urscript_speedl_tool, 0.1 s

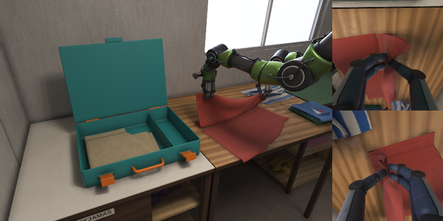R 551 514 1178, 0 100 -1, 33 -1 -95, 2, tips 0 -9 143, 12 9 144, -12 9 144. L 202 452 1030, 0 100 -1, -30 1 95, 0, tips 0 7 142, 12 -9 145, -12 -9 145. Base. Camera 620, 0 46 89, 100 1 0

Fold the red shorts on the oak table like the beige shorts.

speedl(in_tool([0.002, 0.021, -0.016, 0.03, 0.00, 0.00]), a=5) # right
rq_move(255) # right
set_thumb([0.000, 0.000, 0.000]) # right
set_index([0.000, 0.000, 0.000]) # right
set_middle([0.000, 0.000, 0.000]) # right
speedl(in_tool([-0.003, -0.023, -0.016, -0.03, 0.01, 0.00]), a=5) # left
rq_move(255) # left
set_thumb([0.000, 0.000, 0.000]) # left
set_index([0.000, 0.000, 0.000]) # left
set_middle([0.000, 0.000, 0.000]) # left
set_base([-0.005, 0.000, 0.00])
